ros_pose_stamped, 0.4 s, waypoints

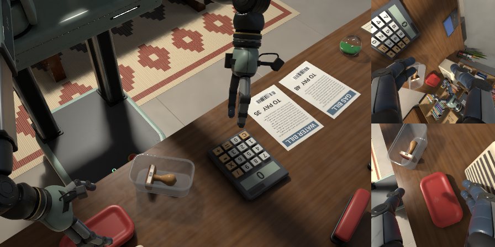R 645 -250 110, 11 53 -84, 94 -34 -9, 115, tips 0 -67 146, 12 65 147, -12 65 147. L 702 103 233, 44 -45 -77, 60 -50 63, 70, tips 0 44 146, 12 -43 146, -12 -43 147. Camera 1029 -300 859, -48 38 -79, 62 78 -1
right_pose: {position: {x: 0.6448, y: -0.2504, z: 0.1102}, orientation: {x: -0.791, y: -0.542, z: -0.203, w: 0.198}}
right_gripper: {position: 0.1154}
right_thumb: {thumb_x: 0.0000, thumb_y: -0.0671, thumb_z: 0.1456}
right_index: {index_x: 0.0115, index_y: 0.0654, index_z: 0.1467}
right_middle: {middle_x: -0.0115, middle_y: 0.0655, middle_z: 0.1468}
left_pose: {position: {x: 0.7024, y: 0.1035, z: 0.2330}, orientation: {x: 0.857, y: 0.390, z: 0.115, w: 0.316}}
left_gripper: {position: 0.0699}
left_thumb: {thumb_x: 0.0000, thumb_y: 0.0441, thumb_z: 0.1459}
left_index: {index_x: 0.0115, index_y: -0.0428, index_z: 0.1464}
left_middle: {middle_x: -0.0115, middle_y: -0.0429, middle_z: 0.1470}

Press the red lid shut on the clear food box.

right_pose: {position: {x: 0.6505, y: -0.2883, z: 0.0947}, orientation: {x: -0.677, y: -0.668, z: -0.220, w: 0.216}}
right_gripper: {position: 0.1155}
right_thumb: {thumb_x: 0.0000, thumb_y: -0.0665, thumb_z: 0.1456}
right_index: {index_x: 0.0115, index_y: 0.0657, index_z: 0.1467}
right_middle: {middle_x: -0.0115, middle_y: 0.0658, middle_z: 0.1467}
left_pose: {position: {x: 0.7024, y: 0.1034, z: 0.2330}, orientation: {x: 0.857, y: 0.390, z: 0.115, w: 0.316}}
left_gripper: {position: 0.0700}
left_thumb: {thumb_x: 0.0000, thumb_y: 0.0444, thumb_z: 0.1459}
left_index: {index_x: 0.0115, index_y: -0.0426, index_z: 0.1471}
left_middle: {middle_x: -0.0115, middle_y: -0.0433, middle_z: 0.1470}
